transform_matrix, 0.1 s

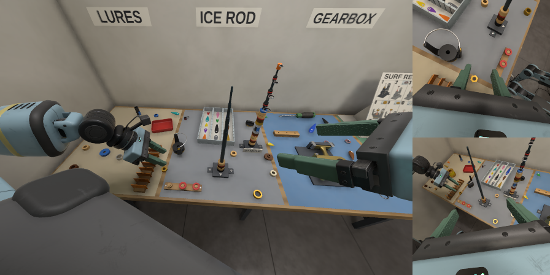R 414 -50 332, 38 68 -63, 87 -49 0, 110. L 400 306 100, 36 -47 -80, -80 -61 0, 46. Base. Head 26 46. Camera 202 35 504, 63 30 -72, 44 -90 0
right matrix: 0.307 0.872 0.381 0.414 0.546 -0.490 0.680 -0.050 0.779 -0.001 -0.627 0.332; gripper: 0.110
left matrix: 0.486 -0.796 0.361 0.400 -0.641 -0.605 -0.472 0.306 0.594 -0.002 -0.804 0.100; gripper: 0.046
base: 0.000 0.000 0.000
head: 0.452 0.800

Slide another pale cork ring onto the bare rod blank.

right matrix: 0.308 0.872 0.382 0.414 0.547 -0.490 0.679 -0.051 0.779 0.000 -0.627 0.332
left matrix: 0.484 -0.801 0.351 0.373 -0.654 -0.598 -0.463 0.352 0.581 -0.006 -0.814 0.099
